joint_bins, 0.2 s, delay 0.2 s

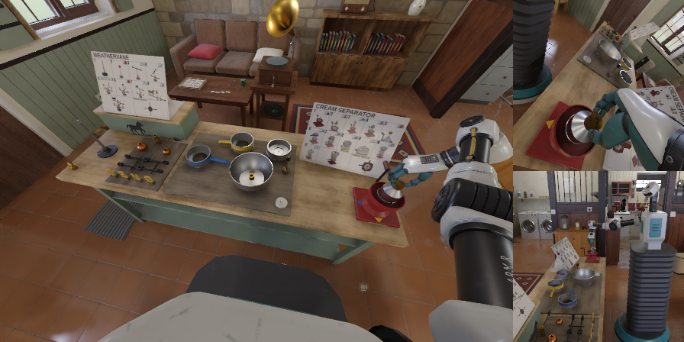R joints 65 33 26 49 -105 -105, 520 -457 193, 0 0 -100, 15 99 0, 32, tips 15 24 124, 24 71 125, 7 70 125, -10 41 66, -22 39 60. Torso joints 397. Base. Camera 74 8 732, 61 11 -79, 17 -99 -1

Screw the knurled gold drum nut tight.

98 136 177 152 135 173 36 128 127 128 127 130 128 128 130 128 128 128 128 128 128 128 128 128 128 128
